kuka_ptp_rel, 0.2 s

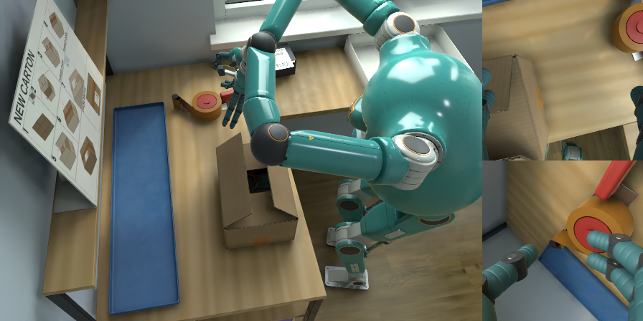R joints 122 68 -104 114 54 -66 -60, 611 -207 159, 65 -13 -75, -61 51 -61, 46, tips 0 -32 145, 12 31 147, -12 31 146. L joints 123 43 -75 99 -95 90 -5, 528 5 245, 34 1 -94, 3 -100 0, 126, tips 0 75 145, 12 -74 147, -12 -74 147. Torso joints 412. Base. Camera 345 841 1144, 11 -57 -81, -99 -17 -2

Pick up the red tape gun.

R: PTP_REL {A1 0.61, A2 -1.36, A3 1.09, A4 -4.91, A5 10.46, A6 -1.60, A7 -3.54}
